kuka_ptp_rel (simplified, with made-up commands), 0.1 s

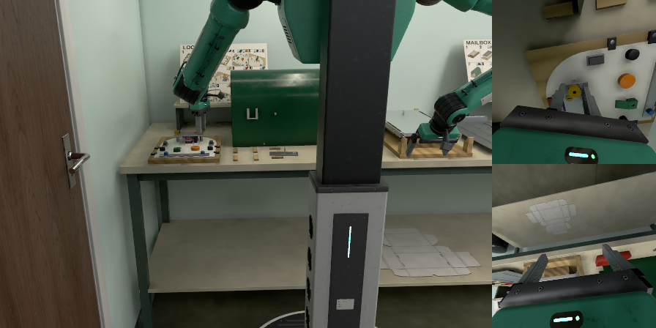R joints -17 75 -70 131 -41 -59 108, 200 -342 94, 59 0 -81, 0 100 0, 110. L joints 30 27 -16 62 31 -88 72, 638 436 74, 0 0 -100, -95 32 0, 33. Torso joints 900. Base. Camera -1178 272 532, 95 -1 -32, -2 -100 -1

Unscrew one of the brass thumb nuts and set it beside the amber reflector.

L: PTP_REL {A1 0.45, A2 1.11, A3 -2.16, A4 -0.03, A5 2.07, A6 0.78, A7 -11.29}
